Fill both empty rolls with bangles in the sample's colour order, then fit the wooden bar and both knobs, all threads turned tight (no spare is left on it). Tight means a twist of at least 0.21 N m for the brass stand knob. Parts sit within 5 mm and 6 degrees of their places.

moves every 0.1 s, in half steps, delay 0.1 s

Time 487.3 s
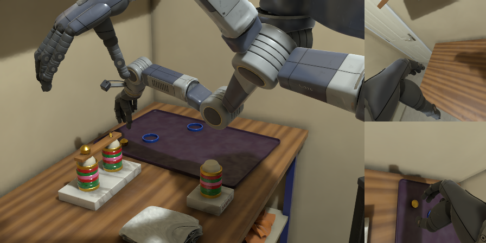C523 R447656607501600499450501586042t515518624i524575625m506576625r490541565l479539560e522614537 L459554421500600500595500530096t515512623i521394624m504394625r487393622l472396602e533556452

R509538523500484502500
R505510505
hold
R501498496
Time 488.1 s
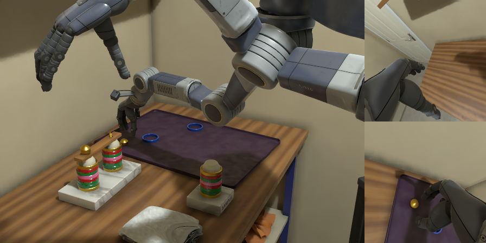C523 R448664612500600500442500581042t515518624i524575625m506576625r490541565l479539560e523613539 L459554421500600500595500530096t515512623i521394624m504394625r487393622l472396602e533556452

R502498498
hold
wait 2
R489518506500498500500
R477536511
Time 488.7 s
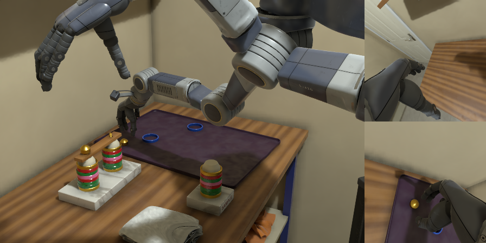C523 R448664612500600500442500581042t515518624i524575625m506576625r490541565l479539560e523613539 L459554421500600500595500530096t515512623i521394624m504394625r487393622l472396602e533556452

R483540508
R492536503
R498528498
R502518498
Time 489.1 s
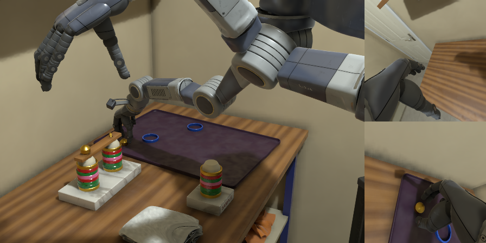C523 R444673614500600499441501581042t515518624i524575625m506576625r490541565l479539560e517607541 L459554421500600500595500530096t515512623i521394624m504394625r487393622l472396602e533556452

R504510498
hold
hold
Rt500504500i500496500m500496500
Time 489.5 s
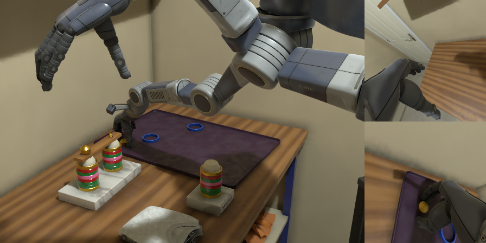C523 R444676614500600500441500581042t515518624i524575625m506576625r490541565l479539560e516606541 L459554421500600500595500530096t515512623i521394624m504394625r487393622l472396602e533556452

Rt500512500i500489500m500488500
Ri500489500m500488500
Rt500511500i500488500m500488500
Rt500500499i500501500m500501500
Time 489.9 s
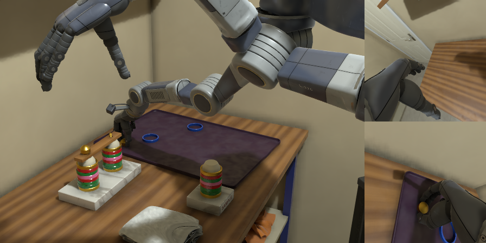C523 R443676614500600500441500581023t515528624i524566625m506565626r490541565l479539560e516606541 L459554421500600500595500530096t515512623i521394624m504394625r487393622l472396602e533556452

Rt501506498i499499499m500499498r500500499l500501498
Rt502513496i499497498m500497497r500500497l501500497
Rt502514496i499494498m500494497l501500497
Rt501515496i499491498m500492498r500500497l501500497
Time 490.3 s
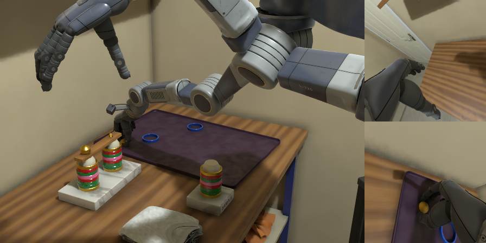C523 R444676614500600500441500581021t515530624i524566625m506565625r490541564l479539558e516606541 L459554421500600500595500530096t515512623i521394624m504394625r487393622l472396602e533556452

Rr500500497
Rl500500498
Rr499500497l500500498
R504496498l500500498
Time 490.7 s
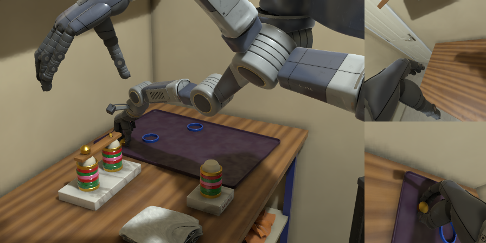C523 R444676614500600500441500581020t516530624i524565625m506564625r491541560l479539555e516606541 L459554421500600500595500530096t515512623i521394624m504394625r487393622l472396602e533556452

Rr500501497l500501498
R504494498
R504488498
R503478496502498500500t500514496r499501499l500501499
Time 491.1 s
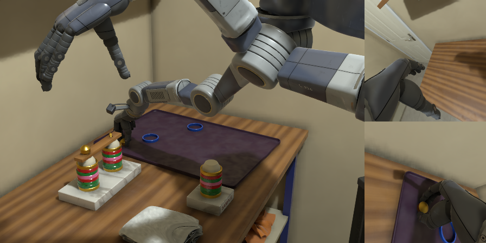C523 R443676614500600500441500581020t516530624i524565625m506564625r490541557l479540553e516607541 L459554421500600500595500530096t515512623i521394624m504394625r487393622l472396602e533556452

R503466492500492500500
R502458486500484500500
R501458480500476500500r500501499l500501499
R499464474500468500500
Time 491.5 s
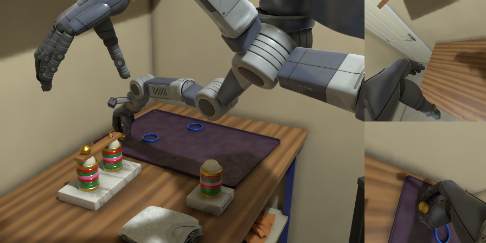C523 R443669612500600500434500575020t515530624i524565625m506564625r490542557l478541552e519609540 L459554421500600500595500530096t515512623i521394624m504394625r487393622l472396602e533556452

R498466470500464500500e517504506
R500470468500464500500
R500470466498464500500
R499472464498464500500
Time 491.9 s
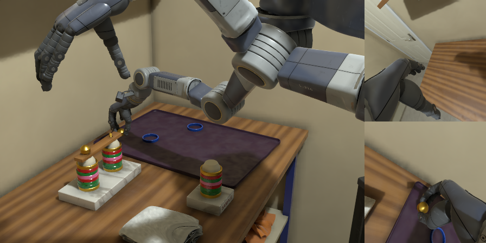C523 R443662606500600501416500555020t515530624i524565625m506564625r490543556l478542551e523612540 L459554421500600500595500530096t515512623i521394624m504394625r487393622l472396602e533556452

R499472464500464500500
R499474464500464500500
R497472464498464500500
R498472466498464500500
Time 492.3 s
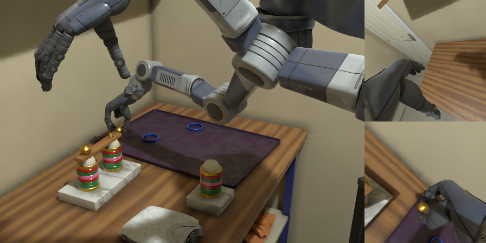C523 R442657598500600501405500530020t515530624i524565625m506564625r490543556l478542551e525612540 L459554421500600500595500530096t515512623i521394624m504394625r487393622l472396602e533556452

R500472466500464500500
R499472464500464500500
R497472464498464500500
R497472464498464500500
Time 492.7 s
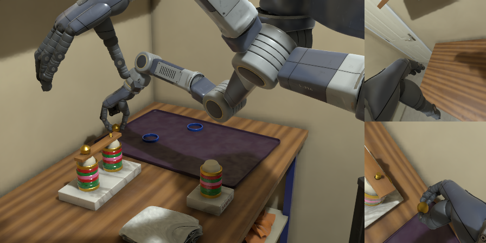C523 R441651590500600501400500502020t515530624i524565625m506564625r490543556l478542551e524611542 L459554421500600500595500530096t515512623i521394624m504394625r487393622l472396602e533556452

R499474464500464500500
R499474464500464500500
R499472464498464500500
R499472464498464500500
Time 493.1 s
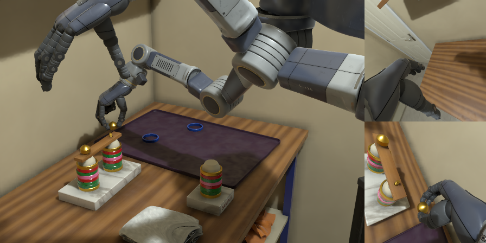C523 R440645583500600501403500474020t515530624i524565625m506564625r490543556l478542551e522608543 L459554421500600500595500530096t515512623i521394624m504394625r487393622l472396602e533556452

R500474466500464500500
R497472464500464500500
R497472464500464500500
R499474464500464500500
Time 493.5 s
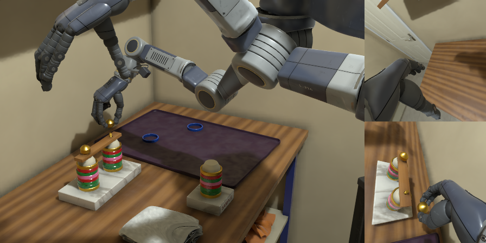C523 R439640575500600501414500449020t515530624i524565625m506564625r490543556l478542551e519605545 L459554421500600500595500530096t515512623i521394624m504394625r487393622l472396602e533556452

R499474464498464500500
R500474468498466500500
R501482480500480500500
hold
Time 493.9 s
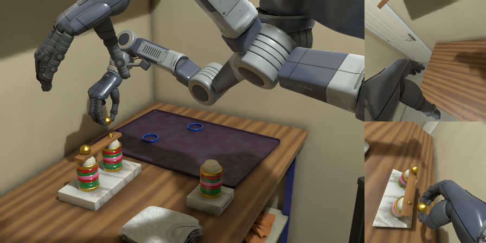C523 R438635568500600500430500428020t515530624i524565625m506564625r490543556l478542551e515600546 L459554421500600500595500530096t515512623i521394624m504394625r487393622l472396602e533556452

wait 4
R504496498
hold
hold
R514504484e512512498
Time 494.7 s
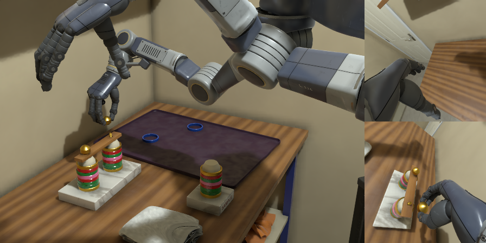C523 R438635568500600500431500428020t515530624i524565625m506564625r490543556l478542551e514600546 L459554421500600500595500530096t515512623i521394624m504394625r487393622l472396602e533556452

R524512469e523528493
R522518471
R516518482
R507514491498500498500
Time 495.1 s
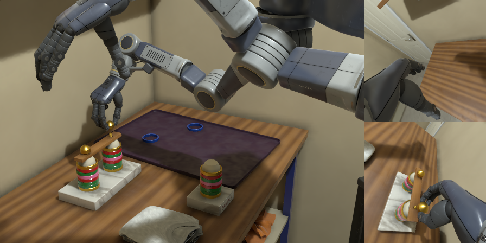C523 R441637563500600500431500428020t515530624i524565625m506564625r490543556l478542551e519605544 L459554421500600500595500530096t515512623i521394624m504394625r487393622l472396602e533556452

R503512496
R502510498
R504512498
R504512498
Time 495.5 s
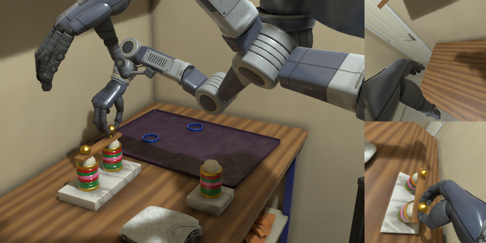C523 R442640562500600499431500428020t515529624i524565625m506564625r490543556l478542551e519606543 L459554421500600500595500530096t515512623i521394624m504394625r487393622l472396602e533556452

Rt502514496m499493497
hold
hold
R502504500
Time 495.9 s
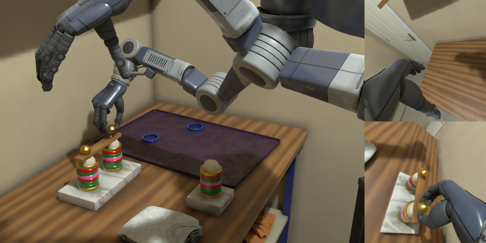C523 R442640562500600499431500428020t515529624i524564625m506563624r490543556l478542551e519606543 L459554421500600500595500530096t515512623i521394624m504394625r487393622l472396602e533556452

R502500498t502515496m501495499
hold
R499502496
R501502494
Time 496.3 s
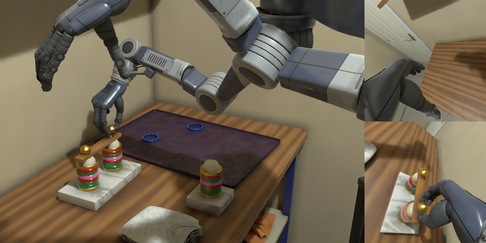C523 R442640562500600499431500428020t516529624i524564625m506563624r490543556l478542551e519606543 L459554421500600500595500530096t515512623i521394624m504394625r487393622l472396602e533556452

R505502493
R507504495
R508504497
R506502501
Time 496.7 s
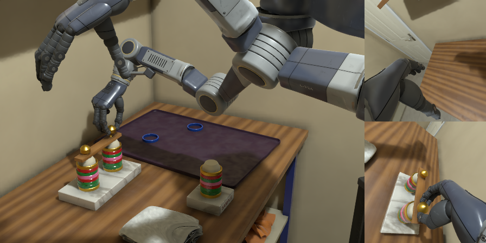C523 R442640562500600500430500428020t516529624i524564625m506563624r490543556l478542551e519607543 L459554421500600500595500530096t515512623i521394624m504394625r487393622l472396602e533556452

R506502503t500515496
R506502503
R504502503
R502504504
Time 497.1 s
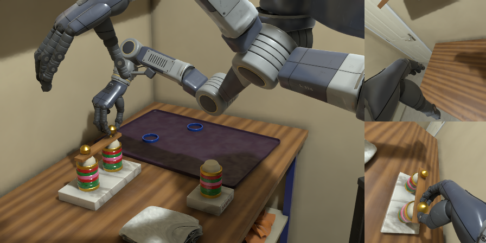C523 R442640562500600499431500428020t515529624i524565625m506564625r490543556l478542551e519607543 L459554420500600500595500530096t515512623i521394624m504394625r487393622l472396602e533556452

R500504502
R498502500
R498504500
R498504498
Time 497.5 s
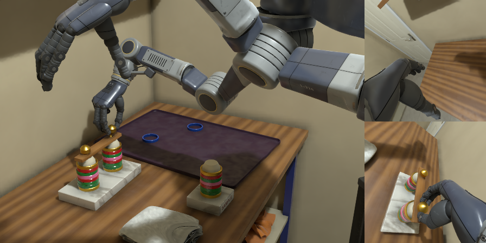C523 R442640562500600499431500428020t515529624i524565625m507564625r490543556l478542551e519606543 L459554420500600500595500530096t515512623i521394624m504394625r487393622l472396602e533556452

R499502496
R501504494
hold
R503504496
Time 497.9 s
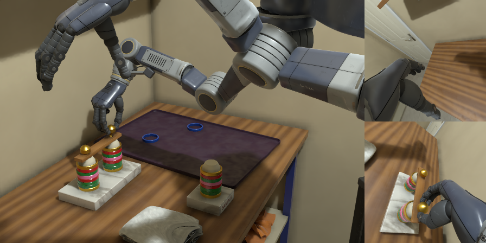C523 R442640562500600499431500428020t515529624i524564625m507564625r490543556l478542551e519606543 L459554421500600500595500530096t515512623i521394624m504394625r487393622l472396602e533556452

R506506497
R506508499
R504510498
R504510498
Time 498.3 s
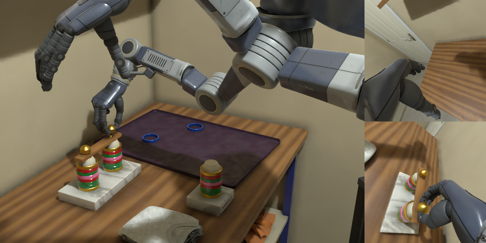C523 R442640562500600500431500428020t515529624i524564625m506564625r490543556l478542551e519606543 L459554421500600500595500530096t515512623i521394624m504394625r487393622l472396602e533556452

hold
hold
R504500498
R504492498
